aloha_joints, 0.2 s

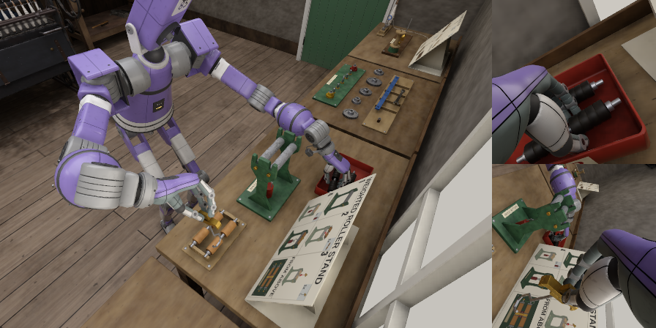R joints 112 36 -35 53 -81 92 87, 660 -239 316, 53 22 -82, -18 97 15, 4, tips 15 36 125, 22 54 126, 4 56 126, -12 49 122. L joints 84 27 -32 53 26 -57 30, 735 311 22, 11 -5 -99, -95 -31 -9, 27, tips 15 -25 124, 21 -68 126, 4 -67 125, -13 -68 122. Torso joints 379. Base. Camera 955 -413 835, -47 49 -73, 70 72 3
[1.467, 0.464, -0.567, 0.933, 0.451, -0.996, 0.532, 0.29, 0.015, -0.025, 0.124, 0.021, -0.068, 0.126, 0.004, -0.067, 0.125, -0.013, -0.068, 0.122, 1.960, 0.635, -0.613, 0.925, -1.421, 1.610, 1.523, 0.05, 0.015, 0.036, 0.125, 0.022, 0.054, 0.126, 0.004, 0.056, 0.126, -0.012, 0.049, 0.122, 0.379, 0.000, 0.000, 0.000]

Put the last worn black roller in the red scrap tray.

[1.486, 0.481, -0.571, 0.974, 0.465, -1.046, 0.538, 0.29, 0.015, -0.024, 0.124, 0.021, -0.069, 0.125, 0.004, -0.069, 0.125, -0.013, -0.070, 0.122, 1.958, 0.637, -0.612, 0.929, -1.421, 1.610, 1.525, 0.00, 0.017, 0.045, 0.123, 0.020, 0.045, 0.122, 0.004, 0.055, 0.125, -0.013, 0.049, 0.122, 0.379, 0.000, 0.000, 0.000]
